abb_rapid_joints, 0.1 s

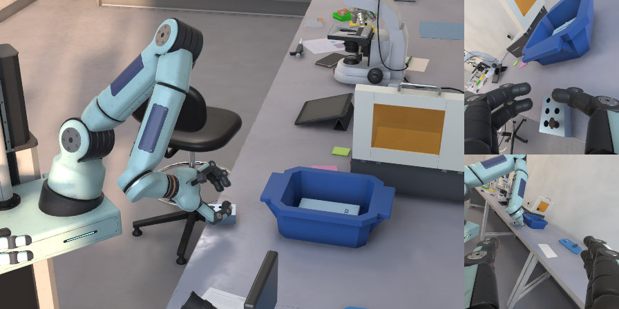R joints 16 22 -2 112 33 97 -96, 524 -126 1139, 7 99 -12, 94 -2 34, 152, tips 0 -92 177, 15 90 178, -15 90 178. L joints 25 27 29 143 131 -120 78, 373 477 977, -1 90 -43, 76 -27 -59, 33, tips 0 29 159, 15 -27 160, -15 -27 161. Torso joints 477. Camera 1847 -428 1998, -75 47 -46, 53 85 -1
T_ROB_R: MoveAbsJ [15.6,21.5,-1.7,112.3,33.0,96.9,-95.7], vmax, fine, tool0;
T_ROB_R: g_MoveTo 152.3;
T_ROB_R: Set_thumb [0.0,-91.8,176.7];
T_ROB_R: Set_index [15.2,90.1,178.2];
T_ROB_R: Set_middle [-15.2,90.1,178.2];
T_ROB_L: MoveAbsJ [24.7,27.4,28.5,143.3,131.1,-120.4,78.4], vmax, fine, tool0;
T_ROB_L: g_MoveTo 33.1;
T_ROB_L: Set_thumb [0.0,28.7,159.1];
T_ROB_L: Set_index [15.2,-27.0,160.2];
T_ROB_L: Set_middle [-15.2,-26.7,160.5];
Set_torso [477.3];

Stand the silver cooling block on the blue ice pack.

T_ROB_R: MoveAbsJ [15.6,21.5,-1.8,112.4,33.1,96.8,-95.7], vmax, fine, tool0;
T_ROB_L: MoveAbsJ [34.0,20.7,37.7,142.1,128.9,-108.5,61.6], vmax, fine, tool0;
T_ROB_L: g_MoveTo 53.4;
T_ROB_L: Set_thumb [0.0,40.3,164.7];
T_ROB_L: Set_index [15.2,-39.0,165.7];
T_ROB_L: Set_middle [-15.2,-38.2,165.5];
